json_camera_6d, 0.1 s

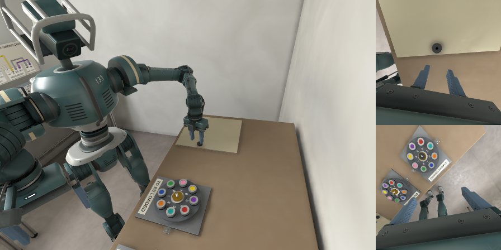R -283 203 417, 9 82 57, -78 41 -47, 110. L 45 70 954, 8 82 56, 82 27 -51, 42. Base. Camera 1542, -9 -82 -56
{"right": {"position": [-0.283, 0.203, 0.417], "rotation": [0.621, 0.398, -0.675, -0.779, 0.412, -0.473], "gripper": 0.110}, "left": {"position": [0.045, 0.070, 0.954], "rotation": [0.569, -0.503, 0.651, 0.818, 0.265, -0.511], "gripper": 0.042}, "base": [0.000, 0.000, 0.000]}

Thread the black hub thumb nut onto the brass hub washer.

{"right": {"position": [-0.283, 0.203, 0.417], "rotation": [0.621, 0.398, -0.675, -0.779, 0.411, -0.473], "gripper": 0.110}, "left": {"position": [0.056, 0.065, 0.992], "rotation": [0.569, -0.502, 0.651, 0.818, 0.265, -0.510], "gripper": 0.042}, "base": [0.000, 0.000, 0.000]}
